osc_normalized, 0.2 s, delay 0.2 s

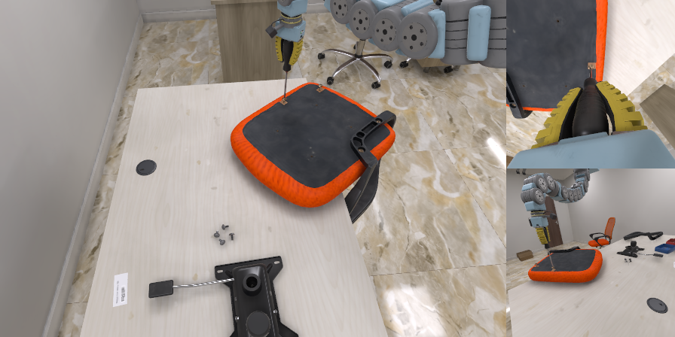R 789 94 256, 0 0 -100, 85 53 0, 18. Base. Camera -20 592 854, 57 -25 -78, -43 -90 -2

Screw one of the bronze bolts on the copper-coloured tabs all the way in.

[-0.004, 0.001, -0.003, 0.001, 0.000, 0.643, 0.90, 0.000, 0.000, 0.000]
